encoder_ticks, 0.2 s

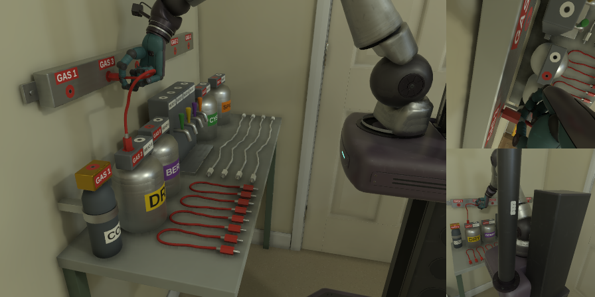R joints -11 35 -23 81 -128 -62 -102, 659 96 335, 38 87 -32, 0 -34 -94, 0, tips 17 39 104, 19 54 106, 7 45 62, -10 42 56, -22 42 51. Torso joints 697. Base. Camera 240 761 508, 23 -88 -41, -97 -25 0
1928,2443,1789,2967,594,1346,885,0,17,39,104,19,54,106,7,45,62,-10,42,56,-22,42,51,697,0,0,2048

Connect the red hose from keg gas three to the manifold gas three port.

1933,2460,1789,2935,596,1340,892,0,22,64,86,25,30,87,7,45,62,-10,42,56,-21,41,52,697,0,0,2048
